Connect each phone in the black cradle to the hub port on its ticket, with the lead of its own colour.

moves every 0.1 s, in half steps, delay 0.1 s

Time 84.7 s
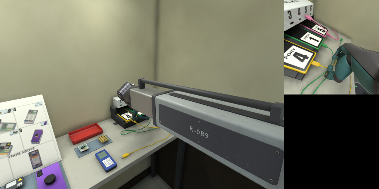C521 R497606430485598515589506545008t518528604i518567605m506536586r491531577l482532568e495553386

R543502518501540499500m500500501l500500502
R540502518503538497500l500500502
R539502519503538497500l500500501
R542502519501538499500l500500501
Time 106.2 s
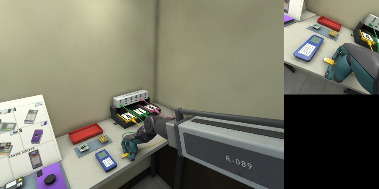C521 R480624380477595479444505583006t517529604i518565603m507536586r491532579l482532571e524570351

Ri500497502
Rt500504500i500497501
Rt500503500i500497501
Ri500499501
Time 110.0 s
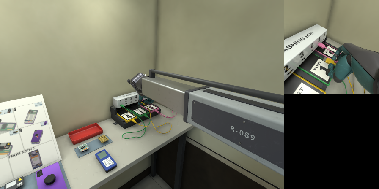C521 R499599465476595520577506563000t518534604i519560604m507533570r492529565l483531557e504550413

R488506516500510500500
Rt500502498i501495497
R500500500t500501499i501496498
Rt500500499i501497498m500500503r499501499l500500502
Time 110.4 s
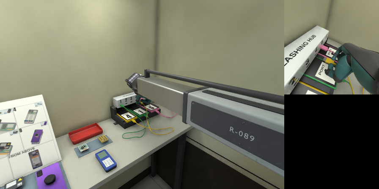C521 R497600468477595522580506560000t518534604i519561604m507533570r492529565l483531557e501551415

Rt499500499m500500504r499501501l500500504
R498500507m500500505r500501502
R492500518l501500504
R487498525501498501500
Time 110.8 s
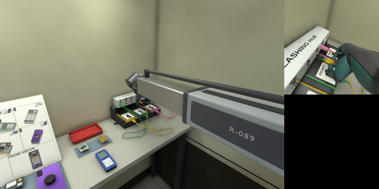C521 R496600469477595522580506560000t517533604i519560604m507533575r492530567l483531560e500551417

R483498526
R486498521
R491500514500498500500
R497500508
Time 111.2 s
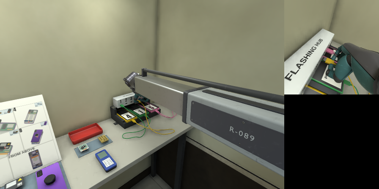C521 R493600473476595522579506561000t517533604i519560604m507533575r492530568l483531560e497551421

R498500507
R497500506m500501501r499500500l500501502
hold
hold
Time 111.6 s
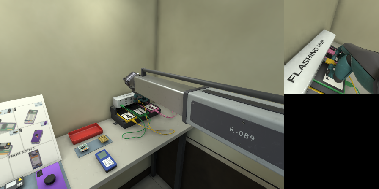C521 R493600474476595522579506561000t517533604i519561604m507533576r492530569l483531561e497551421

Rt501502499i500496498r500500498l501500501
R500500503501502501500t502505498i501494497m500500499l501500500
R500500503500502503500t502509496i502491494m500499498r500500496l501500499
R499500501499504501500t502511495i502488493m500499496l501500498
R499500501497504503500t502512494i502487492m500499496r500500496l501500498
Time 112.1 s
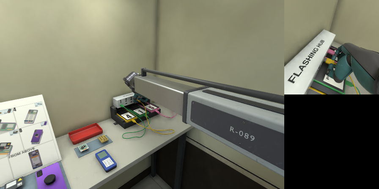C521 R493600474475594522580507560000t517534604i519560603m507533574r492530567l483531560e497550422

Rr500499496l501500498
R500500503499502501500i502489493m500500498
R497502503499504501500t502512493m500500498
R496502504497504503500
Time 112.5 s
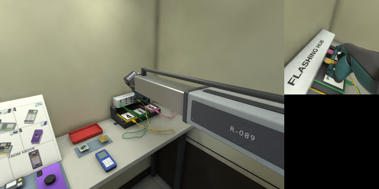C521 R493600474474594522581509558000t517535604i522559603m507532571r492529564l483531557e497550422

R496500504497504503500
hold
R496502504500504500500
R494502505500504500500
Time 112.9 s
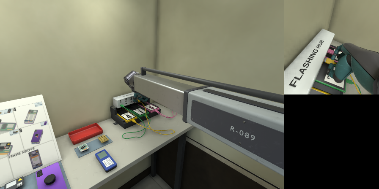C521 R492600474474594522583510555000t517535604i522560603m507532570r492529564l483531557e496550423

R494502505500504500500
R494502508500504500500
Rt504511493
hold
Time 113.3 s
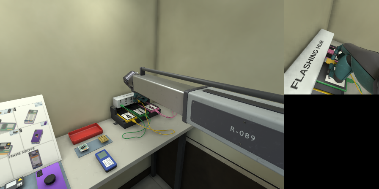C521 R492600475474594522584510553000t516535604i521560603m507532570r492529564l483531557e495550424

hold
R497502506499500501500
R497502506498502504500
R497502506497502506500t505512493i500488494
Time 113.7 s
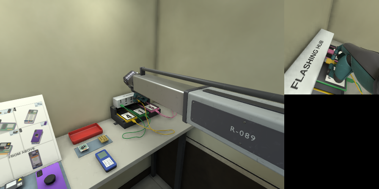C521 R492600474473594522584512552000t517535604i522560603m507532570r492529564l483531557e496550424

R498500504497502506500
R498500504497502506500
R497500506498502504500i497488492
R497500506498502504500
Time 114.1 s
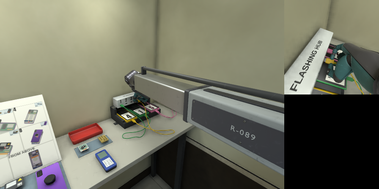C521 R492600474470593521585516551000t518535605i524559603m507532570r492529564l483531557e497549424

R498500504498502504500
R498500504498502504500
Rt505513492i498488493
hold
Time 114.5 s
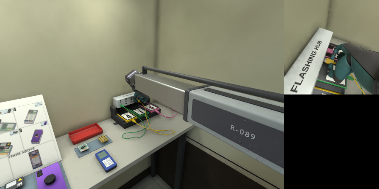C521 R492600474468592521585518549000t518535605i522559603m507532570r492529564l483531557e498549424

hold
Ri502490495
hold
hold
R503500506500500500500
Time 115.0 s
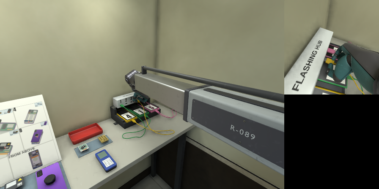C521 R492600474468592521585518550000t518535604i519560603m507532570r492529564l483531557e498549424

R503500506500498500500
R501500507501498499500
R501502507501498499500
R501502510500498500500
R501502510499498499500
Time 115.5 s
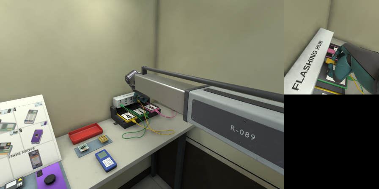C521 R492600474468592521584517552000t518535604i519560603m507532570r492529564l483531557e498549424

R501500510500498500500
R500502508
R500502508
hold
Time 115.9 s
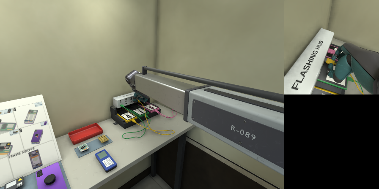C521 R492600474468592521583517553000t518535604i519560603m507532570r492529564l483531557e498549424

hold
R501502507500498500500
R501502507500496500500
R503502506500496500500
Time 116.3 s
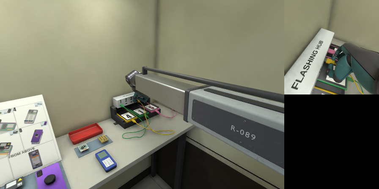C521 R492600474468592521582517554000t518535604i519560603m507532570r492529564l483531557e499549424

R503500506503496500500
R501500504503496500500
R503500503503496500500
hold
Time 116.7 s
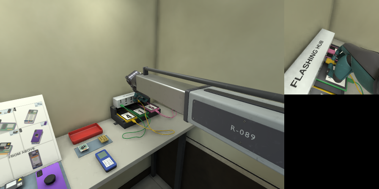C521 R492600474467592522580515557000t519535604i519560603m507532570r492529564l483531557e500550422

hold
R501502504
R500502506501502499500
hold
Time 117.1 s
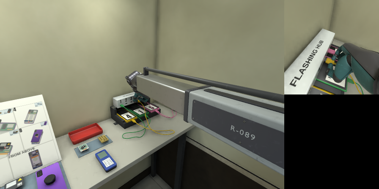C521 R492600474467592523581515557000t519535604i519560603m507532570r492529564l483531557e499550422

R498502507501502499500
hold
R498504507499502499500
hold
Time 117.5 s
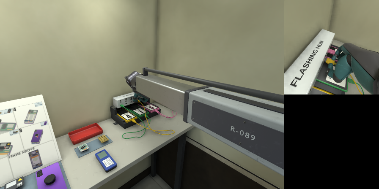C521 R492600475468592523581514556000t519535604i519560603m507532570r492529564l483531557e499550422

R500502508
R500502508
hold
Rt504515491i503487493
R498502507500502500500t504518488i503485490
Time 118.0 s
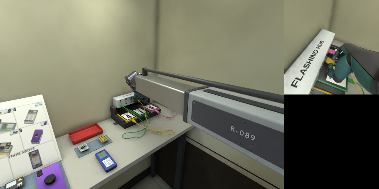C521 R492600475468592523581514556000t518535604i519560603m507532570r492529564l483531557e498550422

R498502507501504499500i503484490
hold
R497504508501504499500i503484490
R495504510
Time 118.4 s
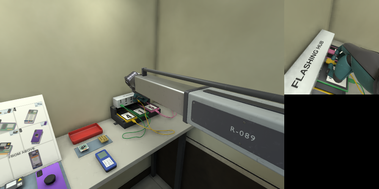C521 R492600475469592525583512555000t518535604i520559603m507532570r492529564l483531557e497551422

R497504511499502499500
R495504513499502499500
R495504513
hold
